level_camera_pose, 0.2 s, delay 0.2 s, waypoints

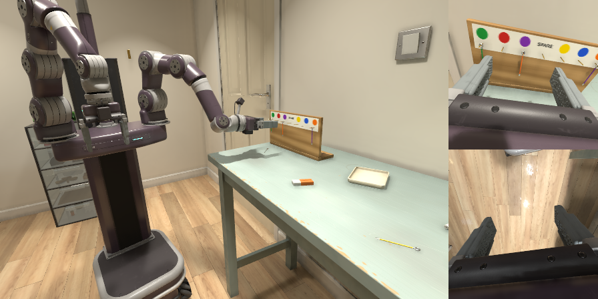R -368 166 680, 0 100 0, 80 0 60, 94. L 176 186 978, 91 11 41, 41 0 -91, 93. Base. Camera 322, -2 29 96, 100 6 0
R408541420500600500580500560094 L544546494591511541541500409093 B500500500

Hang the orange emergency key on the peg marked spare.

L551553498591511541541500409018
